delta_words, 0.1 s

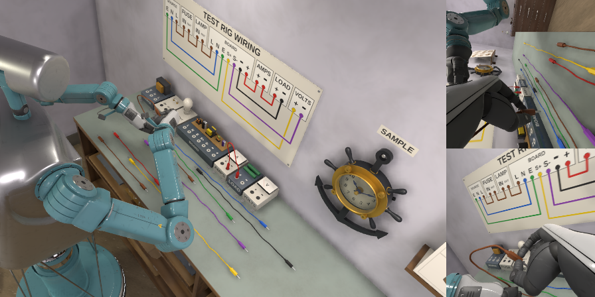R -120 882 948, -55 50 67, 75 -5 66, 1, tips 18 35 106, 19 56 108, 6 45 64. L -155 1009 993, 55 78 30, -65 16 74, 0, tips 15 -38 124, 16 -59 125, 7 -45 63. Base. Camera 1136, 10 73 67, 99 -13 0

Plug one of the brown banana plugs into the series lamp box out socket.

R right 3 down 3 away 1 cw 1 close 1t500504498i500497498m500500500 L right 3 away 5 tipleft 1t502488496i502512496m500500500 B500500500
